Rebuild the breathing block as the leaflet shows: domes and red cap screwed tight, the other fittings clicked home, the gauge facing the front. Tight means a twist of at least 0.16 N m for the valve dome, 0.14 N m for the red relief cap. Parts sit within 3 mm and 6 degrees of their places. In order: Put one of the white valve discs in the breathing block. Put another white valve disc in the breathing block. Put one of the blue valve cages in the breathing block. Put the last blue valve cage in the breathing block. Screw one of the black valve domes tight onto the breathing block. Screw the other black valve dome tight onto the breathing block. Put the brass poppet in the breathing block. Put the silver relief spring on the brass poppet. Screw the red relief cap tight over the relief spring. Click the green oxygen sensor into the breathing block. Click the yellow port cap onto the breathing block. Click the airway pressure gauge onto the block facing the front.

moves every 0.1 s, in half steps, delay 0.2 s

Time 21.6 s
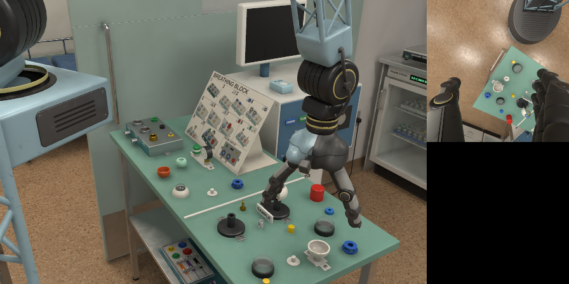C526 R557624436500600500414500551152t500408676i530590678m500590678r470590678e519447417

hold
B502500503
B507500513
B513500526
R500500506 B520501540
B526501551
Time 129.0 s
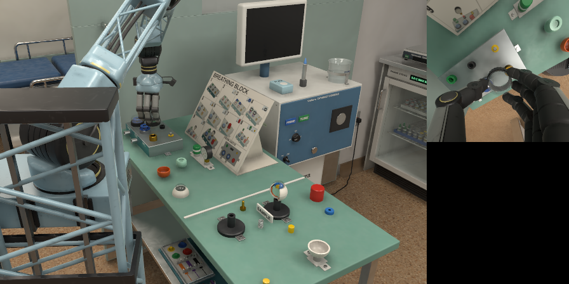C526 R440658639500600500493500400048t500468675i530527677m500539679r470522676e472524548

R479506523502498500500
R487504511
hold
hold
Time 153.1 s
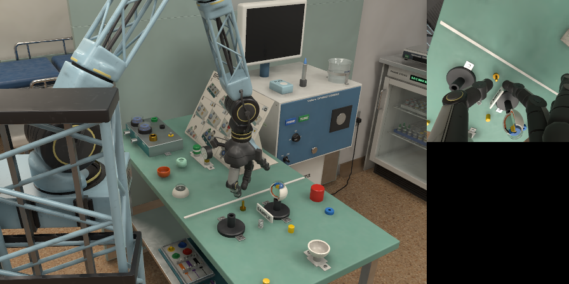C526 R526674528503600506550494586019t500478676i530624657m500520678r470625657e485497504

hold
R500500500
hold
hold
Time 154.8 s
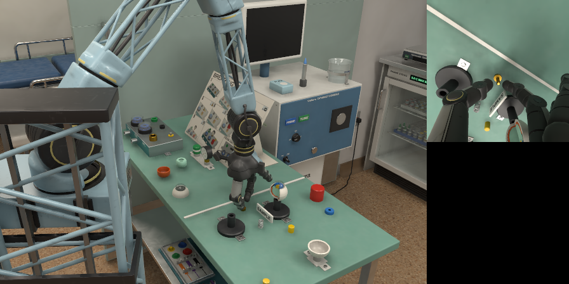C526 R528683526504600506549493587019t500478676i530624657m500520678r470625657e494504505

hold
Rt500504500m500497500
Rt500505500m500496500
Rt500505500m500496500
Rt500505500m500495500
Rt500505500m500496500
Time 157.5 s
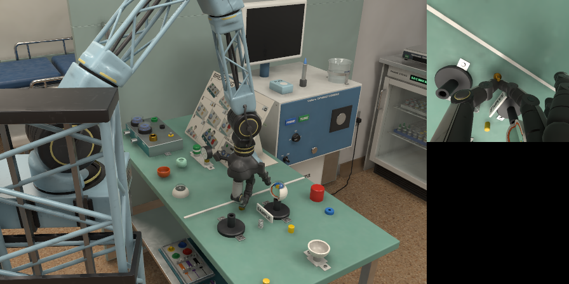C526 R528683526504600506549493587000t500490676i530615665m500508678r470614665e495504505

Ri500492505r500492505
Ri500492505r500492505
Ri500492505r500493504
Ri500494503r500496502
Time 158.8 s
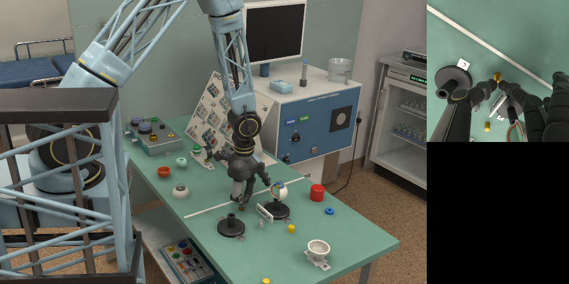C526 R528683526504600506549493587007t500484675i530617663m500514677r470615665e495504505

hold
hold
hold
hold
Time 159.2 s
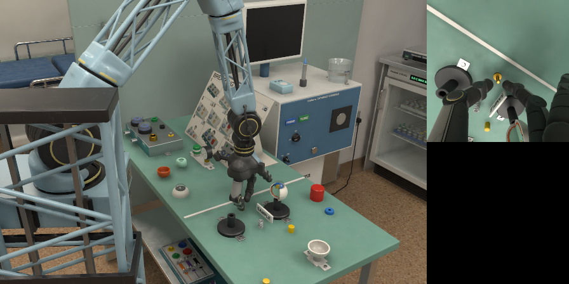C526 R528683526504600506549493587019t500478676i530624657m500520678r470625656e495504505

R500490500
R500478500
R500460500500498500500
R498446500500496500500
R498430504500490500500
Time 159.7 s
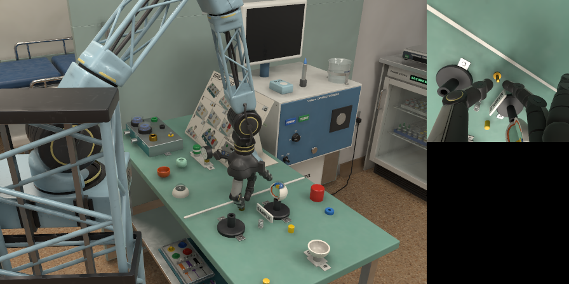C526 R528682526504600506549493587019t500478676i530624657m500520678r470625657e493503505

R498430506500486502500
R498472502500486502500
R500522498
R502544496500496502500
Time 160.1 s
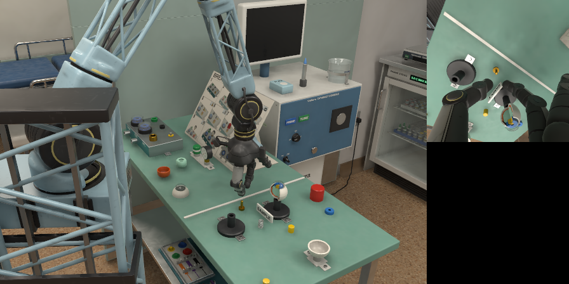C526 R528669527504600506544493589019t500478676i530625657m500520678r470625657e484494501

R502532498500498500500
R498514496
R498506498
hold
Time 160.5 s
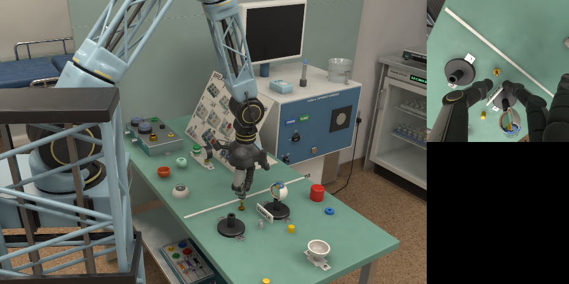C526 R528674526502600506540493591019t500478676i530625657m500520678r470625657e489498501

hold
hold
R498504502
R498512502
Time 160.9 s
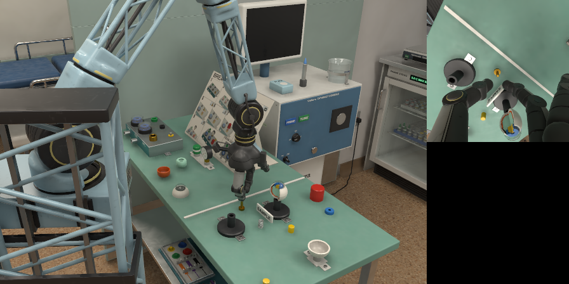C526 R528675526503600506540493591019t500478676i530625657m500520678r470625657e489498501

R496518504
R496522502
R496524502
R498526500
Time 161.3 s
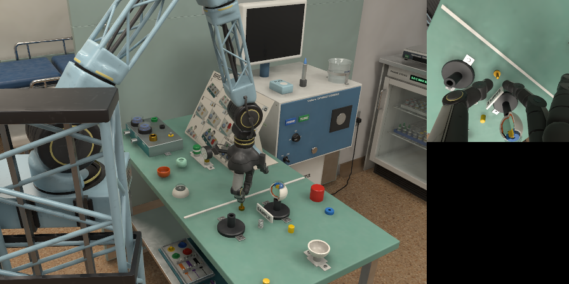C526 R528677527503600506540493591019t500478676i530625657m500520678r470625657e491499502

R500522500
R500518500
R500510500
R500508500
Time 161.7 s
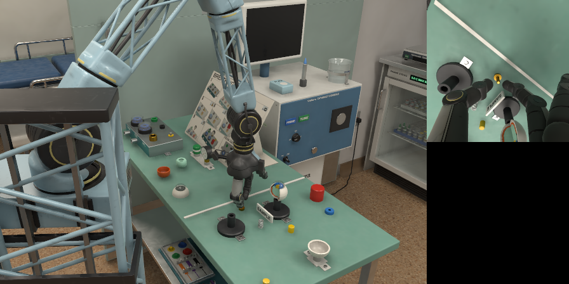C526 R527682527503600506540493591019t500478676i530625657m500520678r470625657e494503504

hold
hold
hold
Rt500501500m500498500
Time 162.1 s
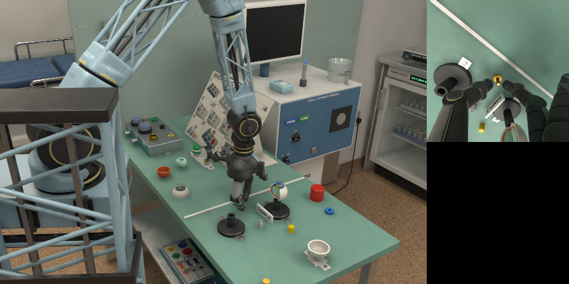C526 R527683527503600506540493591019t500478676i530625657m500520678r470625657e496504504

Rt500505500m500495500
hold
Rt500505500m500495500
Rt500505500m500495500
Rt500505500m500495500
Rt500505500m500495500
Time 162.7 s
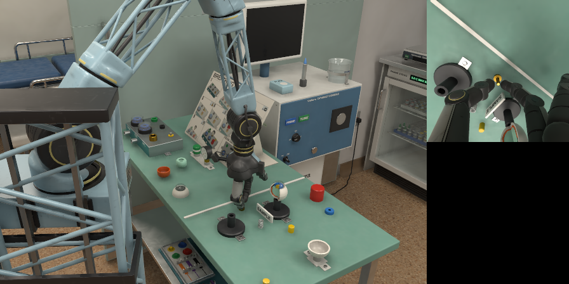C526 R527683527503600506540493591010t500482676i530625657m500515678r470625657e496504504

Rt500501500m500498499
Rt500504498i500499501m500492496r500498501
Rt500508496i500495504m500486493r500494505
Rt500511495i500491508m500482492r500492507
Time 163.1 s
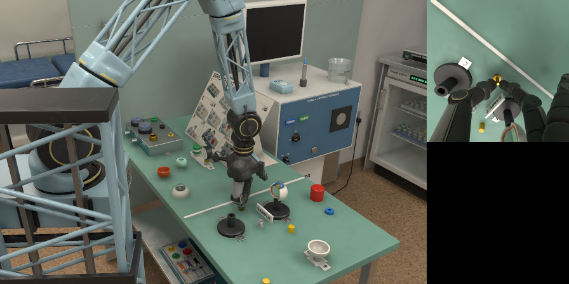C526 R527683527503600506540493591004t500485676i530625657m500513679r470625657e496504504

Rr500492506
Ri500492506r500492506
Ri500492506r500492506
Ri500492506r500492505
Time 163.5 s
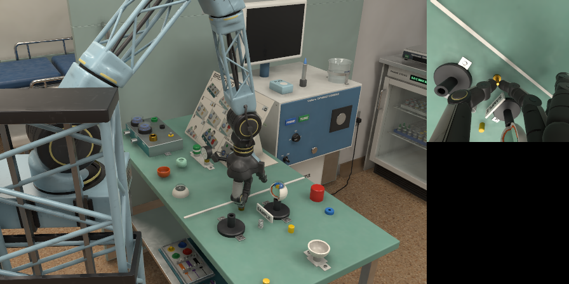C526 R527683527503600506540493591001t500486675i530618663m500511677r470618663e496504504

Ri500492505r500492505
R500494500i500496503r500492505
R500484500r500492505
R494468508i500498501r500492504
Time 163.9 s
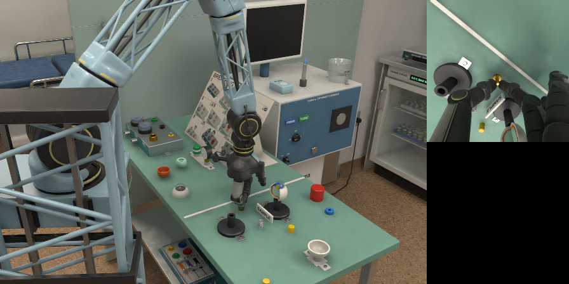C526 R527683527503600506540493591001t500486675i530609670m500511678r470608670e496504504

R483454519i500500499r500495502
R468446538
R451444557r500496501
R436446576
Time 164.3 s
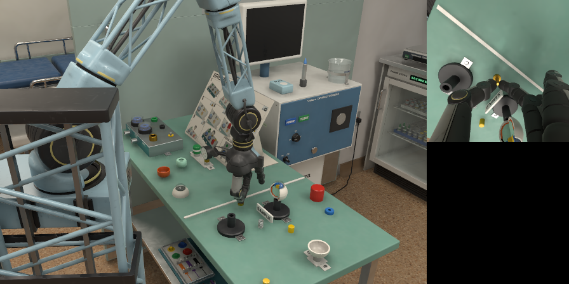C526 R526678528503600506540493591001t500486675i530603673m500511678r470599675e491500503

R423450592e422468526
R416460599e439476517
R416470601e451486517
R416478605
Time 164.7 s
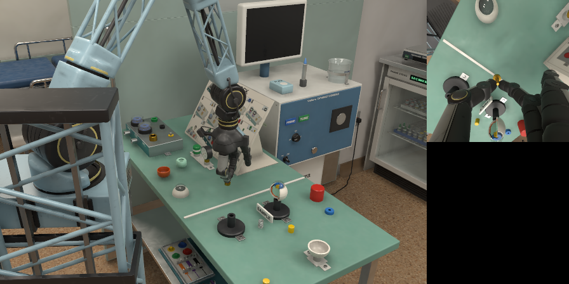C526 R514667542503600506540493591001t500486675i530602674m500511678r470595676e474493508

R412484607
R410488607
R410490607
R412490609502500502500
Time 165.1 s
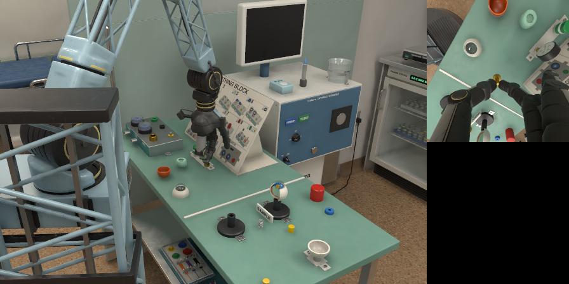C526 R497662563503600506540493591001t500486675i530602674m500511678r470594676e463491515

R410492609
R410492609
R410494609502500500500
R410496607
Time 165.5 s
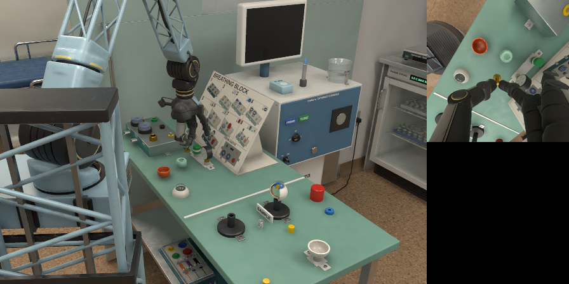C526 R479660584502600506541493591001t500486675i530602674m500511678r470594676e450493525

R412500607
R414502603
R420508598
R431510582
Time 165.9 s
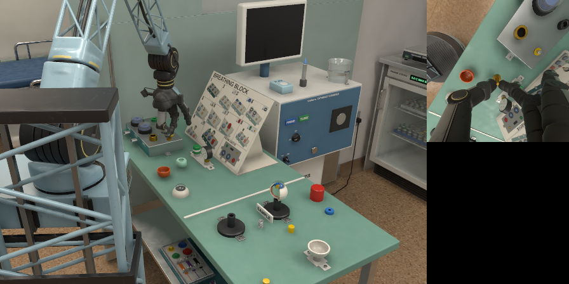C526 R460659606502600506541493591001t500486675i530602674m500511678r470594676e438498535

R446512567
R459510550
R472508532
R485504519
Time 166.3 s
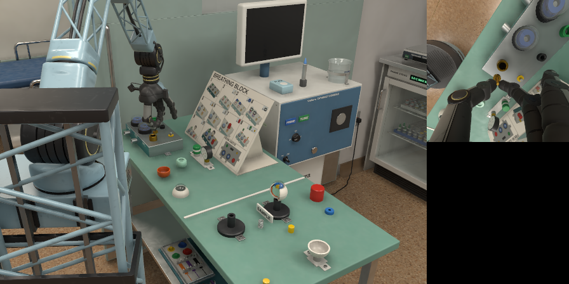C526 R446661623502600506541493591001t500486675i530602674m500511678r470594676e429505544

R493502510
R498502504
hold
hold
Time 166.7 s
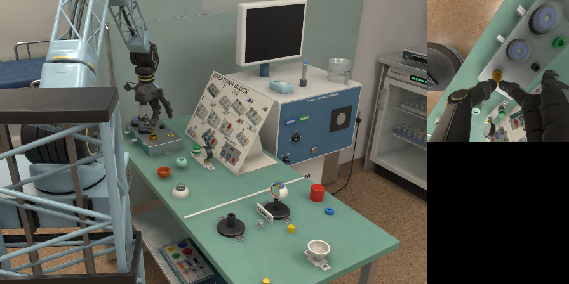C526 R442663628502600507541493591001t500486675i530602674m500511678r470594676e427508547

hold
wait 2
R504504498
R508510496502500502500
R512518495
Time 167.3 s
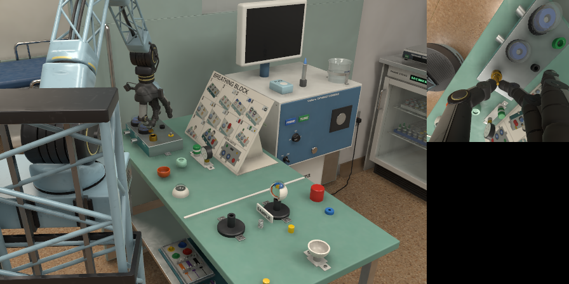C526 R441663628502600507541493591001t500486675i530602674m500511678r470594676e427508547

R512520495502500504500
R506524496
R502524498
R500522500
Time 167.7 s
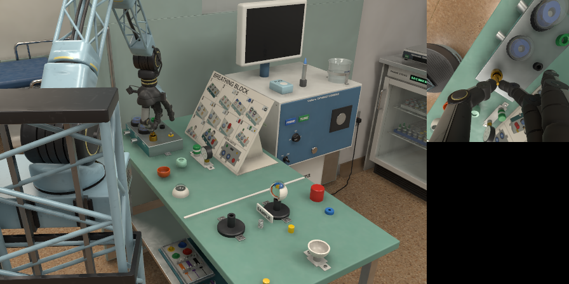C526 R444666628500600508541492591001t500486675i530602674m500511678r470594676e430509548

R500516500
R502512500
R500508500
hold
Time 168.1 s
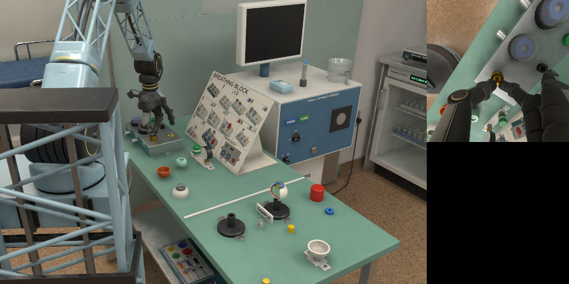C526 R444670627500600508541493591001t500486675i530602674m500511678r470594676e431511550

R500504500
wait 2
Rt500505498i500503498m500492497
R500502500t500499500i500501500m500499500
Rm500501500
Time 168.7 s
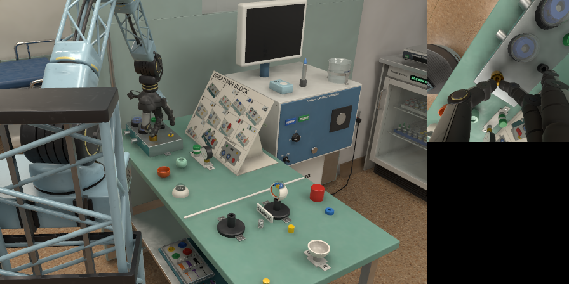C526 R444671628500600508541493591001t500486675i530602674m500511678r470594676e431512551

R500500500t500499500
Rt500499500m500501499
Rt500498500m500501499r500502499
Rt500495500i500504498m500504499r500506498
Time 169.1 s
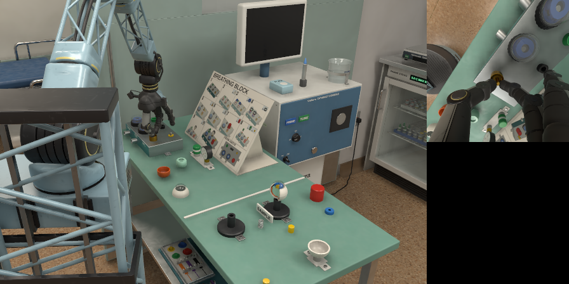C526 R444671628500600508541493591004t500485675i530602674m500513678r470594676e431512551

Rm500504500
Rt500497500i500509494r500512494
R500494498t500497501i500508495m500504501r500516490
R500484498t500494501i500514490m500506501r500516490
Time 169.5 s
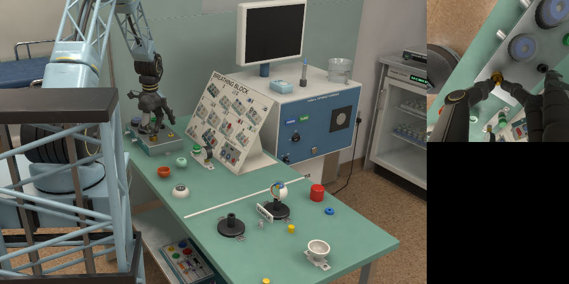C526 R444671628500600508541493591011t500481675i530605672m500516677r470600674e431512551

R506470492i500509493r500515489
R515458483500498500500i500507494r500511492
R530456462500494500500i500507494r500508494
R548460437500488500500i500508493
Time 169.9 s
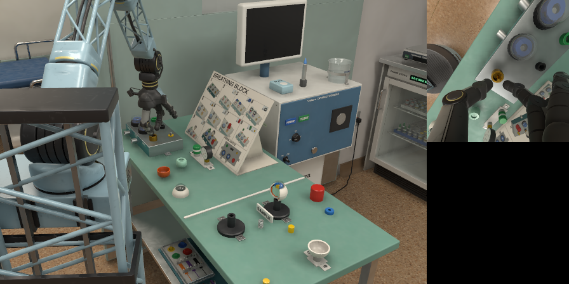C526 R444667627500600508541492591022t500477676i530616664m500521678r470618662e431510549

R565468416500484500500
R578470402498480500500r500501499
R582476395498476500500
R584480393498472500500r500503497
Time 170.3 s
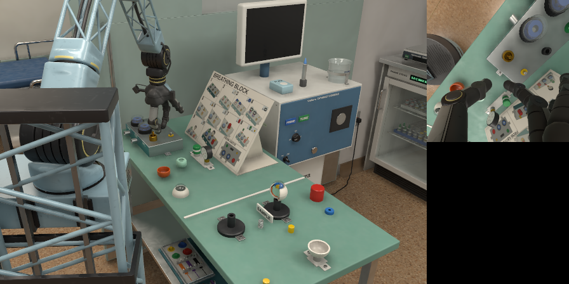C526 R455659614500600509532492594024t500475676i530624658m500522678r470623659e437501539

R584486393498470500500
R582490395496468500500
R580496396496468500500
R578498400498468500500
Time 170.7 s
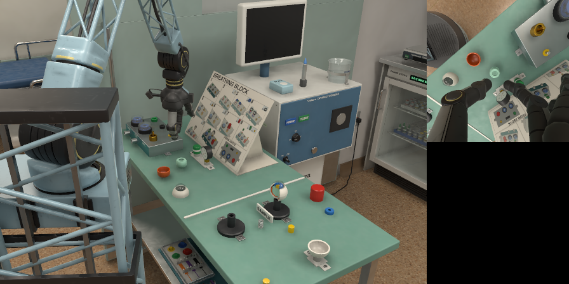C526 R472656592499600508513492599024t500475676i530624657m500522678r470622659e450493525

R578500402498468500500
R578502402498468500500
R578506402498468500500
R576510402498468498500
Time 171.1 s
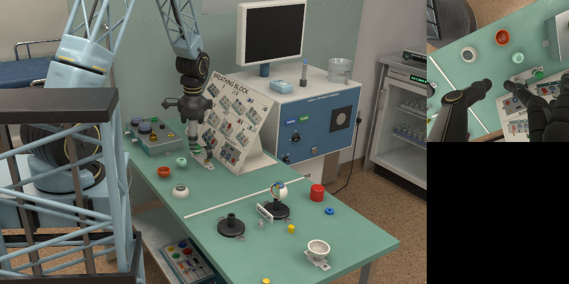C526 R487655572497600507490493599024t500475676i530624657m500522678r470622659e462489512

R576512402498468498500
R578514400498468498500
R580518398500468500500
R582524397500470500500
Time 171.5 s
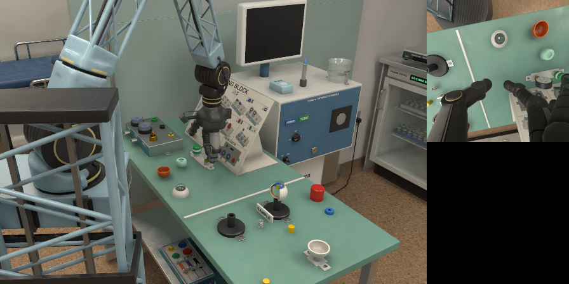C526 R503657553497600505468494594024t500475676i530624657m500522678r470622659e472488501

R580530394500470498500
R580536396498472498500
R580540396498474498500
R576544404498478498500
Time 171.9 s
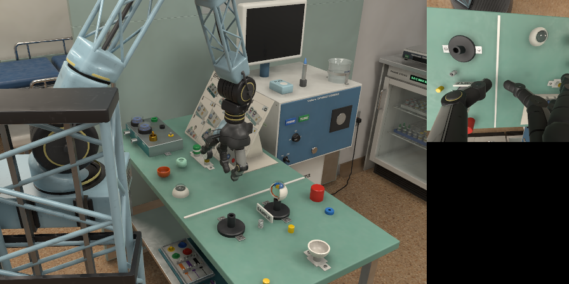C526 R519662532496600505448494585024t500475676i530624657m500522678r470622659e485491488

R567544414500482498500
R554540429500488498500
R543536442500494498500
R532526460
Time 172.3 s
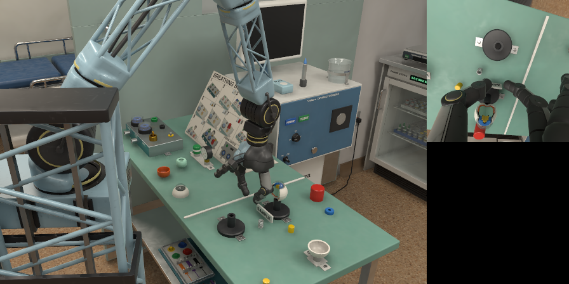C526 R534671513496600504436494576024t500475676i530624657m500522678r470622659e498497477

R519518475
R509510486
R504506494
hold
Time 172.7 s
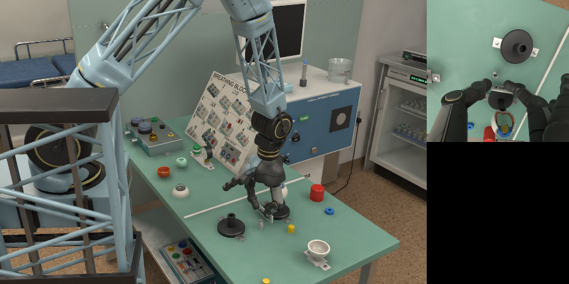C526 R540676506497600504434495575024t500475676i530624657m500522678r470622659e505502471

hold
hold
R500504498498498500500
R500510498
R500518498
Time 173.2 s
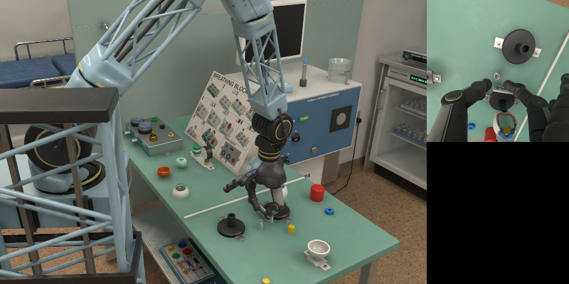C526 R541677505497600504435495575024t500475676i530624657m500522678r470622659e506502472

R502522498
R500526498
R500528500
R500524500
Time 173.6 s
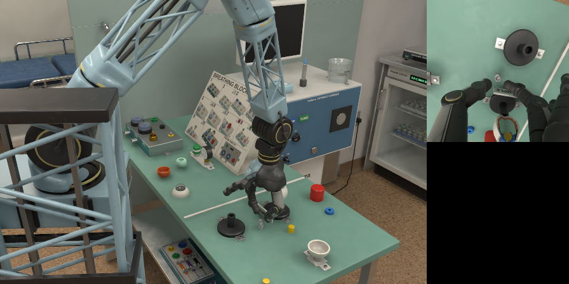C526 R541680505497600503434495575024t500475676i530624657m500522678r470622659e508504473

R500518498
R500512498
R500506500
R500502502
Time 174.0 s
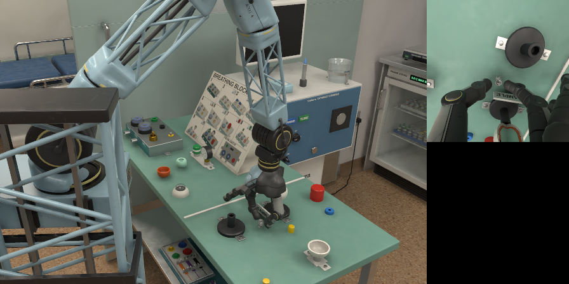C526 R541685505497600503434495575024t500475676i530624657m500522678r470622659e511508475

hold
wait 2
Rt500504500m500496500r500502498
Rt500506500m500494500
hold
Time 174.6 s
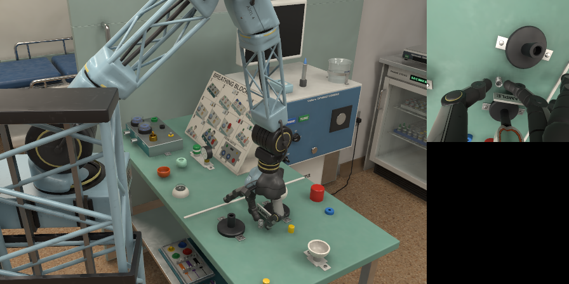C526 R541685505497600503434495575024t500475676i530624657m500522678r470622659e511508475

Rt500506500m500495500r500503497
Rt500503499i500499501m500495499r500503497
Rt500506497i500495505m500491496r500500499
Rt500507497i500493506m500488495r500496504
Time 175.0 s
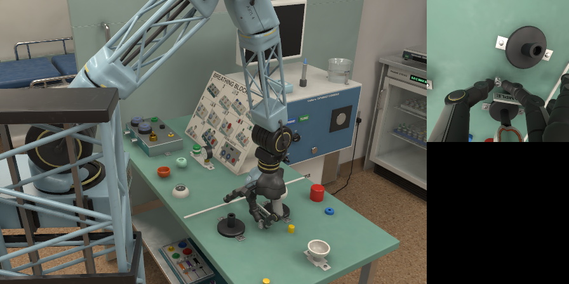C526 R541685505497600503434495575013t500481676i530624657m500517679r470621660e511508475

Ri500493506r500493506
Rt500508498i500492506m500488496r500493505
Rt500508497i500492506r500493505
Ri500492506r500493504
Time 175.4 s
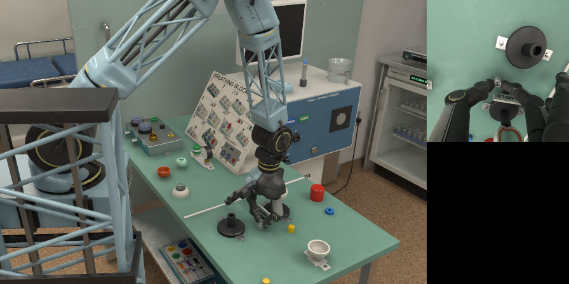C526 R541685505497600503434495575010t500482675i530618663m500515678r470615665e511508475

Ri500492505m500488495r500493504
Ri500492505r500494504
Rr500492504
R498490500i500493504
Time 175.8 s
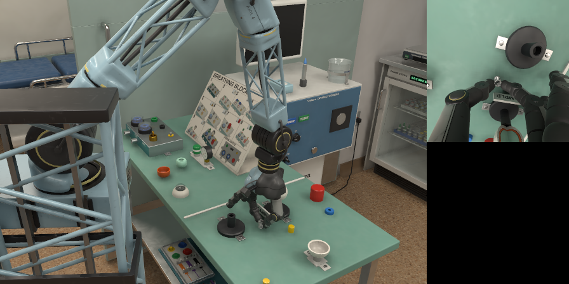C526 R541685505497600503434495575009t500482675i530608670m500515678r470606671e511508475

R498478502r500496502
R491460512r500496502
R481450525500496500500i500497501r500495502
R463444548500494500500r500496502
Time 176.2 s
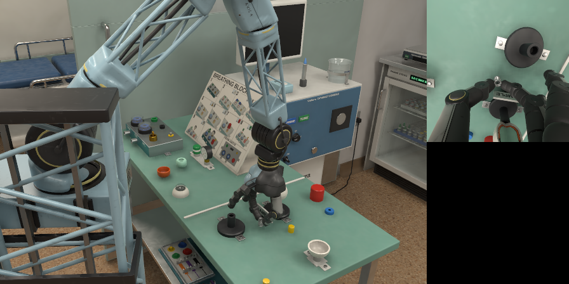C526 R541683505497600503434496575009t500482675i530601674m500515678r470600674e510507475

R448444567500490500500i500498501r500497501
R433448584500488500500i500496501
R424454596500484502500
R418464603500482502500
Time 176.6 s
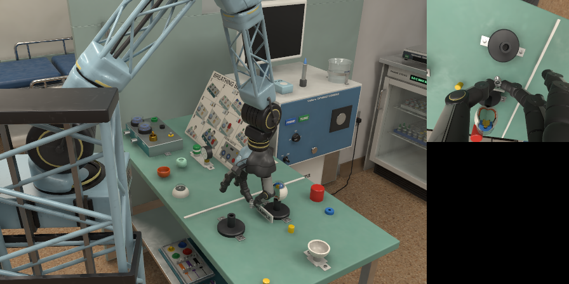C526 R533672515497600503430496571009t500482675i530598675m500515678r470595676e501499477

R418470605500482502500m500487495
R418478607500480500500
R418484607500480500500
R416490609502478500500
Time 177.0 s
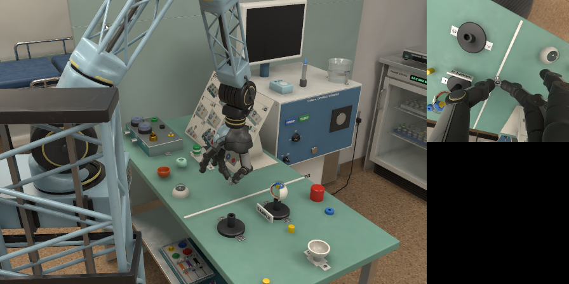C526 R516664536497600503422496563009t500482675i530594676m500515678r470594676e490493487

R416492609502478502500
R416494607502476502500
R416494607500476500500
R416494607500476500500
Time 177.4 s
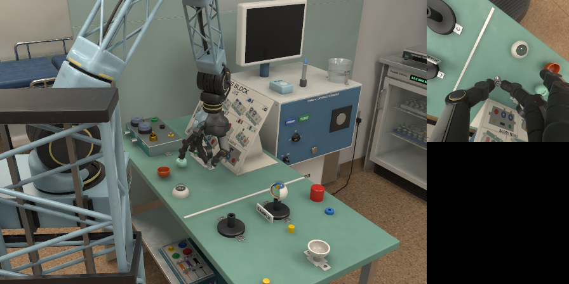C526 R499662557496600502414496550009t500482675i530594676m500515678r470594676e482493500

R416494609502478500500
R416494607502478502500
R416494607502478502500
R416494607500480500500
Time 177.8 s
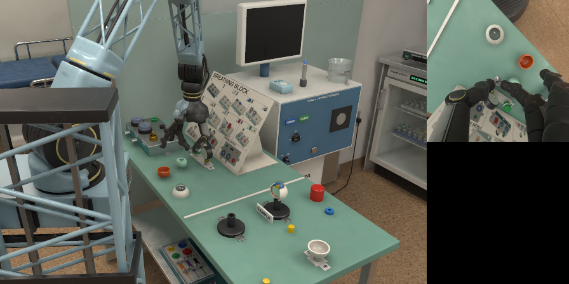C526 R482661579496600502407496535009t500482675i530594676m500515678r470594676e476496512

R416494607500482500500
R416494607502482500500
R418496607502484500500
R422498600502486500500
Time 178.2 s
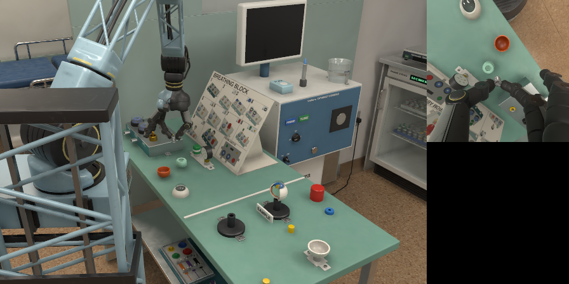C526 R465660601495600500403495522009t500482675i530594676m500515678r470594676e470501525

R429502590502490500500
R444502573502492500500
R457502558
R470502538
